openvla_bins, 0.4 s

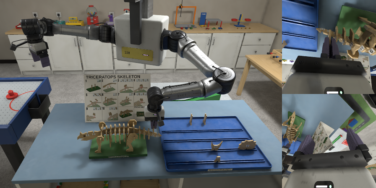R -516 -169 1000, 0 85 53, -73 -37 58, 94. L 64 158 990, 0 85 53, -100 3 -5, 5. Base. Camera 813, 0 -84 -53

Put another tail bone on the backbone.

128 128 128 128 128 128 255 128 130 129 128 128 128 0 128 128 128
